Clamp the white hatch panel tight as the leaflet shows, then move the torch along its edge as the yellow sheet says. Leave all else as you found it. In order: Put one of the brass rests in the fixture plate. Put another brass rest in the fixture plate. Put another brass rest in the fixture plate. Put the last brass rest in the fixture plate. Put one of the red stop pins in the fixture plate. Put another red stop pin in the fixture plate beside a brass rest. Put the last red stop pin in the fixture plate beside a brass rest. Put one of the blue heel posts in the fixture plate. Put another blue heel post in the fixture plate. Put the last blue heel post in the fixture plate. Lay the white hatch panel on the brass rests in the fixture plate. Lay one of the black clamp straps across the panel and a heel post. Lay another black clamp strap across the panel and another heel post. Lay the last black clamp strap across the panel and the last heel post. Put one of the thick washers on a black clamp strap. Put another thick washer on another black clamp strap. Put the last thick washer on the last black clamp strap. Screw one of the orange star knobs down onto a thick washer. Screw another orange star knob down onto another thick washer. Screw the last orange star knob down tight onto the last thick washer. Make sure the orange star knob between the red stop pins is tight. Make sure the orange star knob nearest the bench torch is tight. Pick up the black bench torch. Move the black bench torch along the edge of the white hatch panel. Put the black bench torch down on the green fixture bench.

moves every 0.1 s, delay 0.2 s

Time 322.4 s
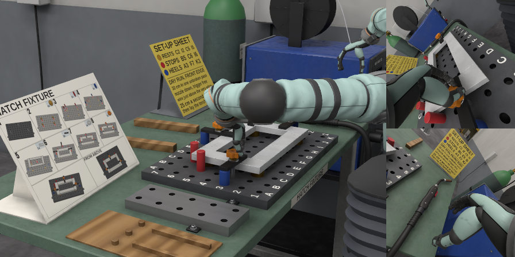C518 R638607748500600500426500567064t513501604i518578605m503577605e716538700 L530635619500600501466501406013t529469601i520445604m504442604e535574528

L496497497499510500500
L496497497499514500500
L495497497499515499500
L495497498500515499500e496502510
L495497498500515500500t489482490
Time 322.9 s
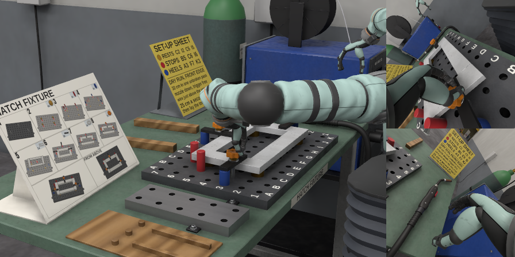C518 R638607748500600500426500567064t513501604i518578605m503577605e716538700 L531635619500600500452500412009t529466600i520446604m504442604e534576530

L495497498499512500500t488484492m501516494
L495497498499506500500t488487494i498512496m501515494
Lt489484492i498517494m500520492
hold
Lt488486494i498515495m500519493
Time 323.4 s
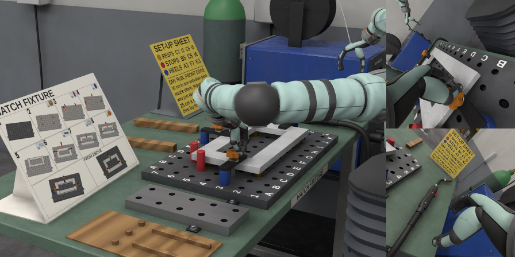C518 R638607748500600500426500567064t513501604i518578605m503577605e717537701 L531635619500600501436501423004t530461598i520447604m504443604e533577534

L495497498t487493498i497510497m501515495
L498497498t488508505i498506498m502511496
L499495498t488512507i499505499m502509497
L500491498t488514507i500502500m501506498
L500487498t488516507i500501500m500504499
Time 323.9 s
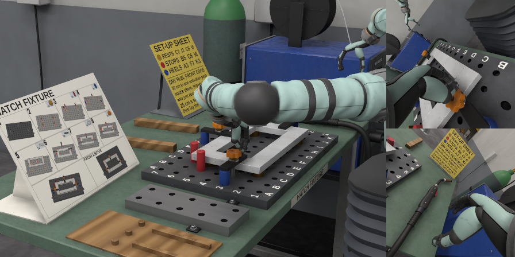C518 R638607748500600500426500567064t513501604i518578605m503577605e717537701 L532634619500600500436500423000t525454595i519450604m505447605e533577534

L498484497t489516506i500499500m500502499
L499487498t495512504i500497501m500500501
L500492499m500498501
hold
L502498499
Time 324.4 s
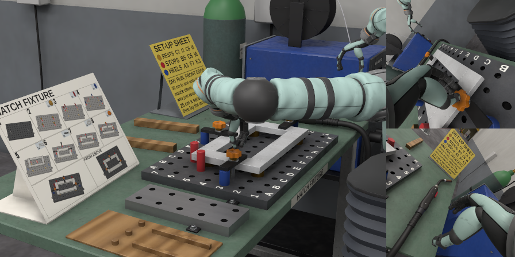C518 R637607748500600500426500567064t513501604i518578605m503577605e717537700 L531629619500600500436500423010t514471603i520449605m505449605e533575533

hold
L500499499500496500500t499506500i500494500m500495500
L499499499500489500500t499511500i500489500m500489500
L500499499500484500500t500516500i500484500m500484500
L500498499500483500500t500513500i500487500
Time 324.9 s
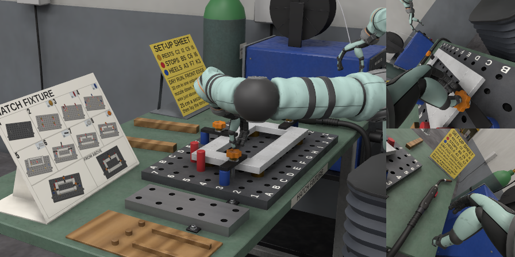C518 R637607748500600500426500567064t513501604i518578605m503577605e717537700 L531629619500600500440500420018t513476604i520445605m505445605e533574533

L500498499500483500500
L499498499500482500500
L499499499500482500500
L499499499500483500500
L500499499500483500500
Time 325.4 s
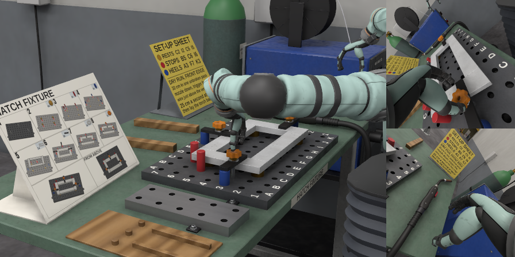C518 R637607748500600500426500567064t513501604i518578605m503577605e717537700 L530629619500600500466500406047t513490604i520431605m505431605e536571528

L499498499500482500500
L499498499500482500500
L500499499500483501500
L500501500501487501500
L500505500501494500500e499500503
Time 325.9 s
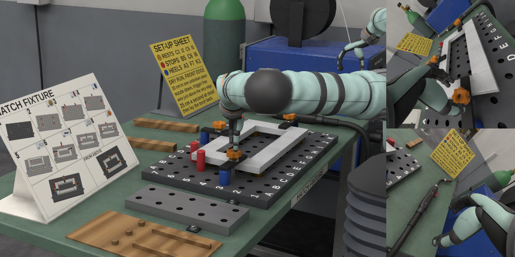C518 R637607748500600500426500567064t513501604i518578605m503577605e717537700 L529629619501600500500500400048t513491604i520431605m505431605e538568525

L501509499e499501502
L501509499
L501508499
L500505499
L501504499
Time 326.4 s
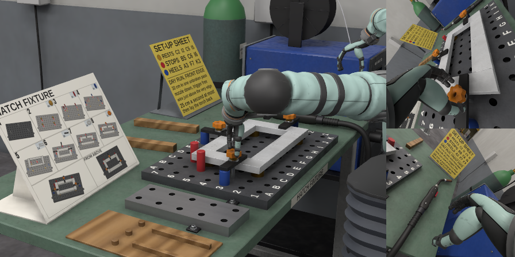C518 R637607748500600500426500567064t513501604i518578605m503577605e716538700 L529633619500600501512500401048t513491604i520431605m505431605e538569525

hold
hold
L500498499
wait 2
Lt500493500i500505500m500506500
Lt500488500i500511500m500511500
Lt500487500i500512500m500512500
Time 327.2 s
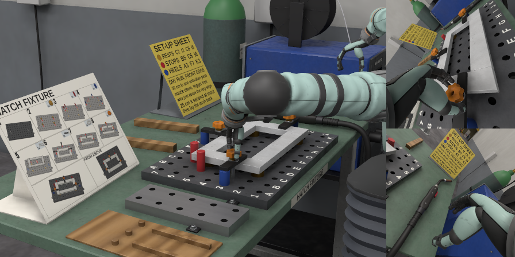C518 R637607748500600500426500567064t513501604i518578605m503577605e717538700 L529635619500600500512500401048t513491604i520431605m505431605e537569526

Lt500489500i500512500m500512500
Lt500493498i500502499m500504498
Lt502478493i499508497m500510495
Lt504464486i498515495m499516492
Lt504462484i498517495m499518492
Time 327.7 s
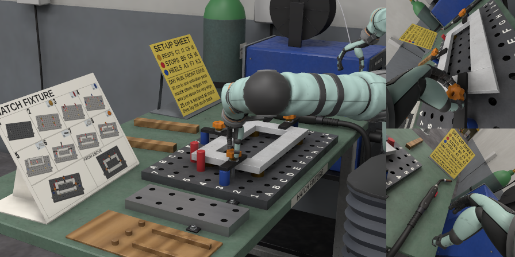C518 R637607748500600500426500567064t513501604i518578605m503577605e717538700 L529634619500600501512500401033t513485605i520440606m505438607e537569526

Lt504461483i498519494m499521492
hold
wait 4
L501499500500504500500
L500499500499511500500
L500498499500516500500
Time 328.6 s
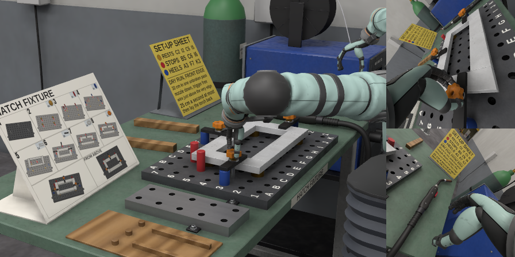C518 R637607748500600500426500567064t513501604i518578605m503577605e717538700 L529635619500600500512500401031t513482604i520440605m504438605e537569526

L501498499501517500500
L502498499500515500500t499462483i498520494
L502498499500513500500
L503498499500510500500t495462483m501518492
hold
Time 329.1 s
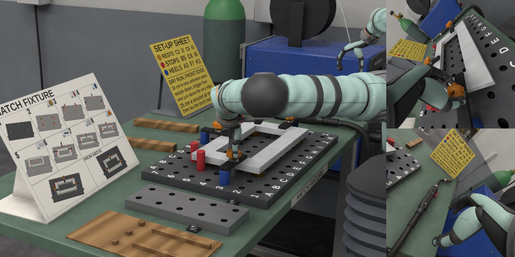C518 R637607748500600500426500567064t513501604i518578605m503577605e717538700 L529635619500600500486500401030t520482604i519439605m503440605e536571527

L502498499t493463483
hold
Lt491463483i497519494
L502498499500504500500
L502498499500510500500
L502498499500513500500t490463483m502519492
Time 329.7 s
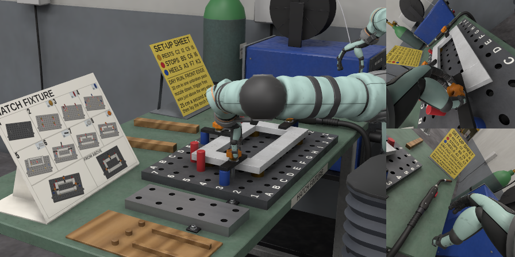C518 R637607748500600500426500567064t513501604i518578605m503577605e717537700 L529635619500600500478500402029t520481604i521440605m503440605e536572527

L501498499500512500500
L501498499500509500500
Lt488463483
hold
Lt487463482
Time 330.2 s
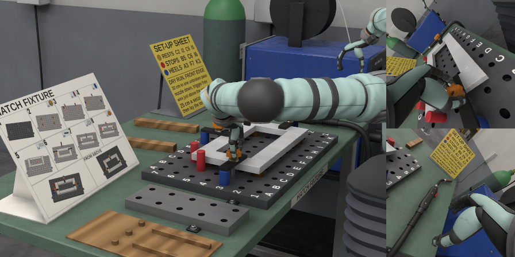C518 R637607748500600500426500567064t513501604i518578605m503577605e717537700 L529635619501600500462500407029t520481604i520440605m502440605e535574529

hold
L501498499500505500500
L501498499500510500500
L500498500500512501500t488463483m503521491
L500498500500511501500
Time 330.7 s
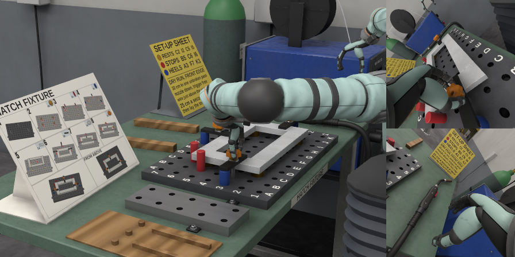C518 R637607748500600500426500567064t513501604i518578605m503577605e717538700 L529635618501600500462500408029t518481604i520440605m502439605e535574529

L501498500500509500500
L499498500i499516495m499519492
Lm497518493
hold
hold
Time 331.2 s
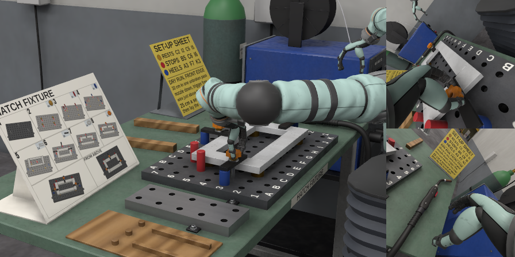C518 R638606747500600500426500567064t513501604i518578605m503577605e717538700 L530635618500600500448500415028t517482604i520443605m508439605e534576531

L497498501500507500500i498514496m499519492
L497499501500512500500
L496499502500513501500i498512497m499521492
L496498502500511501500
L496498503500506500500t501465484i497513495m497520492
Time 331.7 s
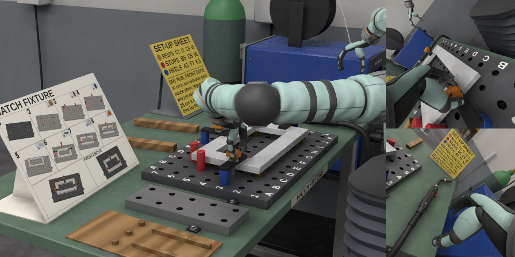C518 R638606747500600500426500567064t513501604i518578605m503577605e716538700 L530635618501600500441501419027t516480604i521444604m507438605e533577533

hold
hold
L496498504
Lt498475490i498510497m498515495
Lt498491498i499503499m499505499
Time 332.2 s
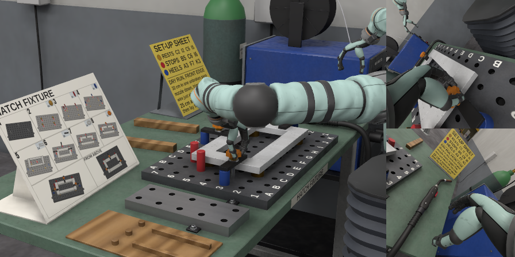C518 R638606747500600500426500567064t513501604i518578605m503577605e716538700 L530635617501600500433501426021t521476603i521446604m507439605e532578534

Lt499501500i500499500m500499500
Lt499501500i500499500m501499500
Lt498501500i500499500m500498500
Lt497501500i499499500m500498500
Lt495506500i499495500m500495500
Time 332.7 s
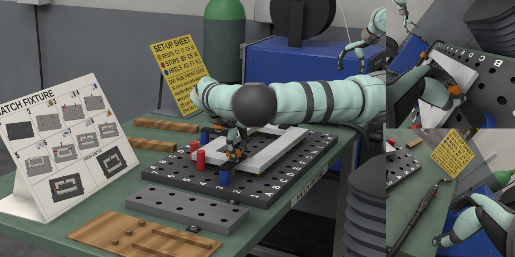C518 R638607747500600500426500567064t513501604i518578605m503577605e716538700 L530635618501600500433500426026t523479604i521443605m507437606e532578535

Lt491514500i499488500m499490499
Lt489515500i499486500m499492500
Lt489511500i499490500m499496500
Lt495503500i499497500m499501500
Lt498498500
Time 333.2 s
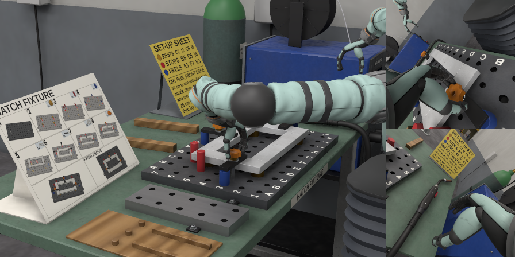C518 R637607748500600500426500567064t513501604i518578605m503577605e716538700 L529635619501600500433500426051t516493604i521430605m506428605e532578535

L501497498
L501493499500496500500e501493499
L500487499500492500500
L500484499500490500500
L501485500500490500500
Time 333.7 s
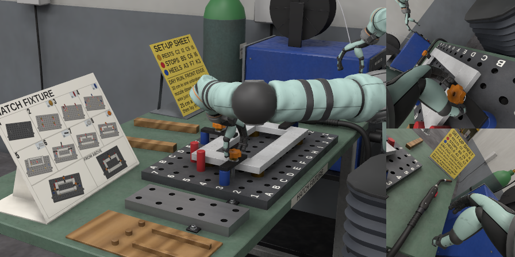C518 R637606748500600500426500567064t513501604i518578605m503577605e717537700 L529633619501600500436500423051t512492604i520429605m505429605e533576534

L500486507500488500500
L499487514500486500500
L498489522500486500500
L498491528501487500500
L498493526501486501500
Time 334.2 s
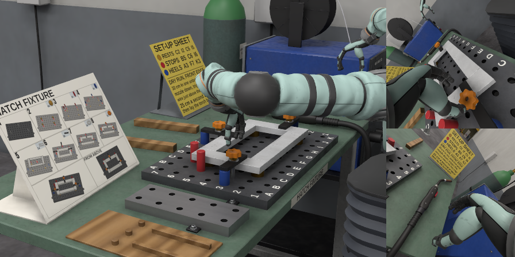C518 R637607747500600500426500567064t513501604i518578605m503577605e717537700 L529626623501600499456500410051t512492604i520429605m505429605e534572533

L499496520500484501500
L499497518501483500500
L499497518501482500500
L498497521500482501500
L498498524500483501500
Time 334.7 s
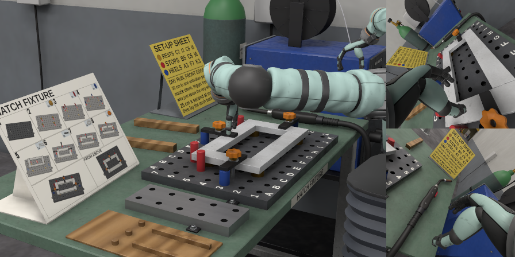C518 R637607748500600500426500567064t513501604i518578605m503577605e717537700 L527624636501600500484500401051t512492604i520429605m505429605e531570541

L498498527500483500500e497491525
L498498529500482500500e497493529
L497498530501482501500e498495531
L497500529501483501500e498500532
L497498527500483501500e500499531
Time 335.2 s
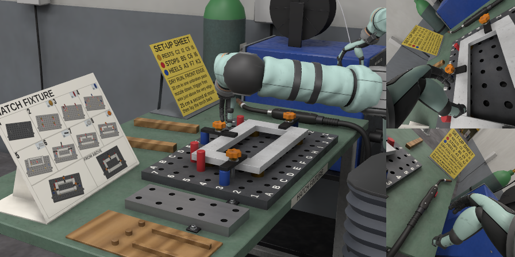C518 R637607748500600500426500567064t513501604i518578605m503577605e717537700 L526623651501600499518499402051t512492604i520429605m505429605e529566554

L498500524500482501500e502497531
L498498521501482501500e503496527
L499501519500482501500e504498527
L498501518500483501500
L498500519500485501500
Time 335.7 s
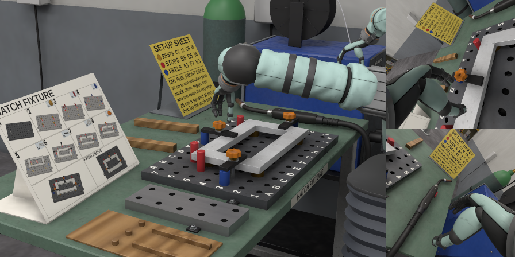C518 R637607748500600500426500567064t513501604i518578605m503577605e717537700 L524624665501600500549500413051t512492604i520429605m505429605e530565570

L498505524500490500500
L497508528
L497514522
L499519513501500501500
L499518505
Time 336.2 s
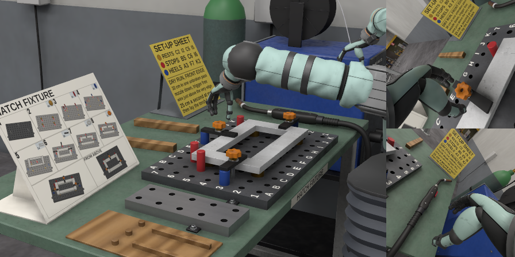C518 R637607748500600500426500567064t513501604i518578605m503577605e717537700 L523626677501600500565499424051t512492604i520429605m505429605e533566586

L500514500
L500507498
L501501498500500500500
hold
hold
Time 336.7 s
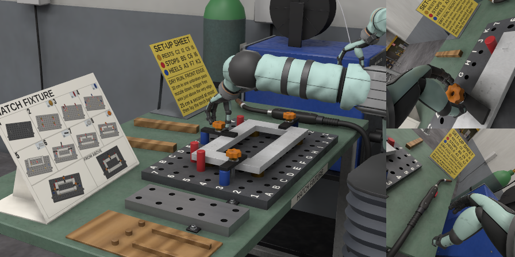C518 R637607748500600500426500567064t513501604i518578605m503577605e717537700 L522635681500600500565500424051t512492604i520429605m505429605e534572590

Lt500496500i500503500m500503500
Lt500490500i500509500m500508500
Lt500487500i500512500m500512500
Lt500488500i500512500m500512500
Lt500499500i500511500m500512500
Lt501488498i499504499m500506498
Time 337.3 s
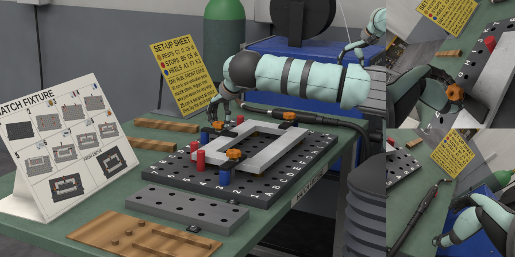C518 R637607748500600500426500567064t513501604i518578605m503577605e717537700 L522635681500600500565500424037t512485604i520436605m505436605e534572590

Lt503472491i498510497m500512494
L501499498t504460483i498515494m499517491
Lt504462484
Lt504464486i498517495m499519493
Lt502472491i498514497m500516495
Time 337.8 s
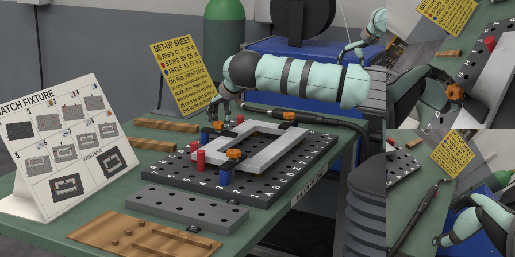C518 R637607748500600500426500567064t513501604i518578605m503577605e717537700 L522635681500600500565500424031t513483604i520440605m505438605e534572590

Li498513497m500515495
Lt502470489i499514496m500516494
Lt503466487i499516495m500518493
L500499498500501500500t504463484i498518494m500519492
L500498498500511500500t504461483i498519494m500520492
L500498499500521500500
L501498498501523500500m499520492
L502498498501522500500
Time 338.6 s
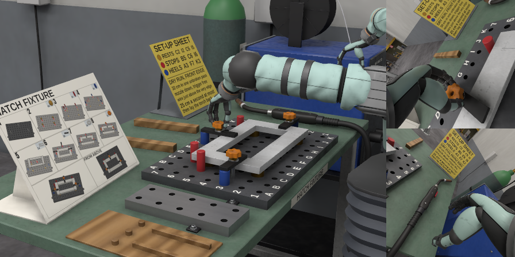C518 R637607748500600500426500567064t513501604i518578605m503577605e717537700 L522635681500600500559499419031t515483604i520440605m506439605e534573589

L502498499501520500500t496462483
L502498499500518500500
L502498499500515500500t492463483
L502498499500511500500
L502498499500506500500t490463483
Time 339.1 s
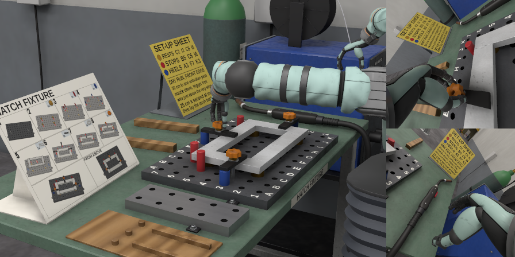C518 R637607748500600500426500567064t513501604i518578605m503577605e717537700 L522635681500600500525500403028t522481604i521440605m503440605e532577586

hold
L502498499500502500500t489463483
hold
Lt488463483
L501498498500502500500
L501498498500507500500t487463483i497518494m502519492
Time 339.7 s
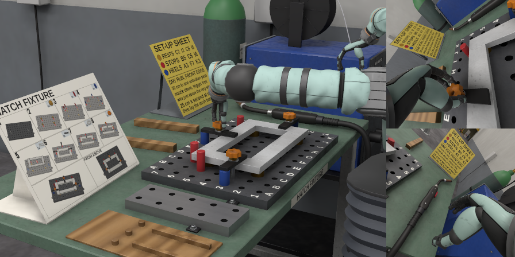C518 R637607748500600500426500567064t513501604i518578605m503577605e717537700 L522635681500600500516500401028t521481604i521441605m503440605e532579586

L501498498500512500500
L501498498500513500500
L501498498500511500500
L501498498501507500500
L501498499501504500500
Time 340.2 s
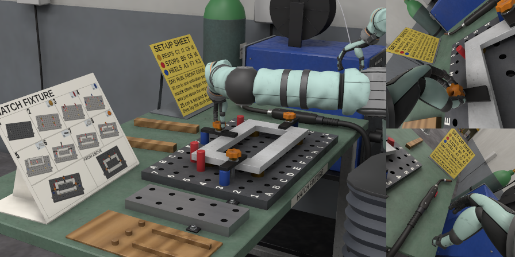C518 R637607748500600500426500567064t513501604i518578605m503577605e717537700 L522635681500600500504500400028t520481604i521441605m503440605e532581586

hold
hold
hold
hold
Lt495480494i499507498m500511496
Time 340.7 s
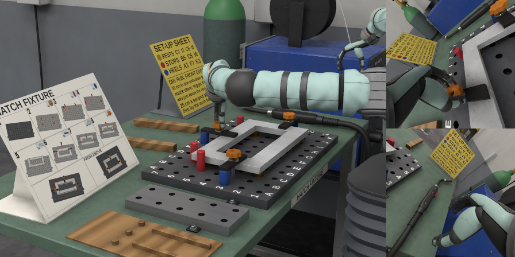C518 R637607748500600500426500567064t513501604i518578605m503577605e717537700 L522635681500600500499500400028t520481604i521441605m503439605e532582586

L497499498t503500500i500498500m499500500
Lt503501500i500497500m499499500
Lt501501500i500497500m499499500
Lt499502500i500497500m499498500
Lt499502500i500497501m499498500
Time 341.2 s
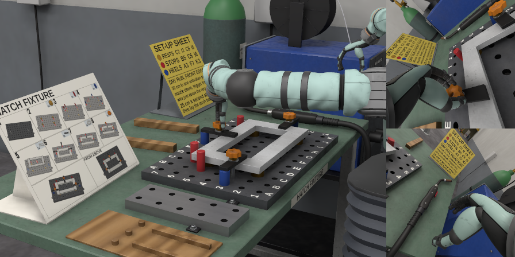C518 R638607748500600500426500567064t513501604i518578605m503577605e717537700 L523635681500600500498500400031t521483604i521440605m504438606e532582586

Lt496509500i500492501m500491500
Lt493512499i500491500m501491499
Lt493508500i499494500m502494500
Lt495503500m502499500
Lt497499500i499499500
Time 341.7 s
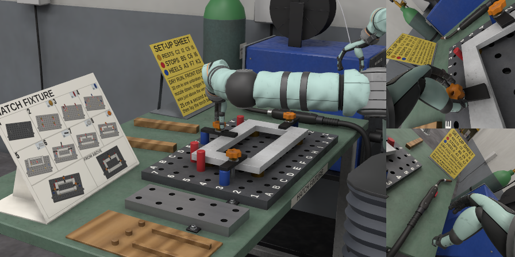C518 R637607748500600500426500567064t513501604i518578605m503577605e717537700 L522635681500600500497500400046t518490604i521433606m503431606e532582586

Lt499498500
L500495498500498500500
L500489498500494500500
L501485499500491500500e499484500
L501484499500490500500
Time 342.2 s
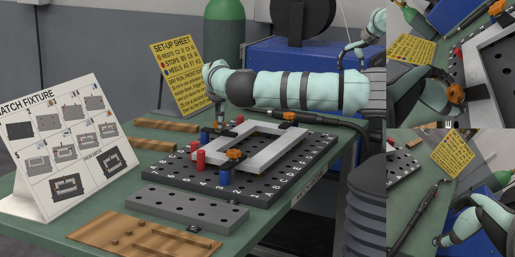C518 R637607748500600500426500567064t513501604i518578605m503577605e717537700 L522634681500600500498500400051t513493604i520429605m505429605e532582586

L504484500500489500500
L510485503500487500500
L521487507500487500500
L534489512500490500500
L543491516500496500500
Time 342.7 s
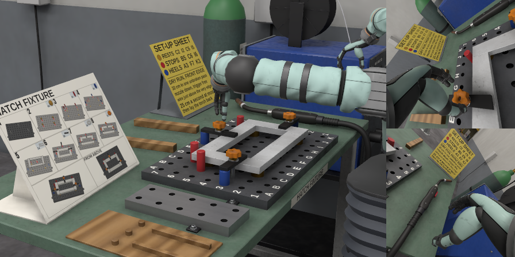C518 R637607748500600500426500567064t513501604i518578605m503577605e717537700 L524627682500600500519500402050t513492604i520429605m505429605e532573586

L547494518500504500500
L549497519500508500500
L549497519500508500500e515496526
L549499518500508499500
L550500519500509499500
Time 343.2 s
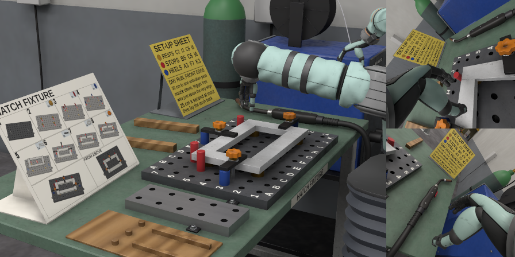C518 R638607748500600500426500567064t513501604i518578605m503577605e717537700 L547623691500600500522500402050t513492604i520429605m505429605e537567597

L548503518501508500500
L546506517501505500500
L537511514
L522517508500501500500
L511519502
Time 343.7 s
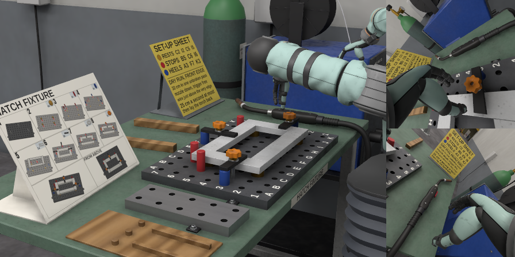C518 R637607748500600500426500567064t513501604i518578605m503577605e717537700 L574625702500600500508500400050t513492604i520429605m505429605e548567611

L503516499
L500510498
L500504498
hold
hold
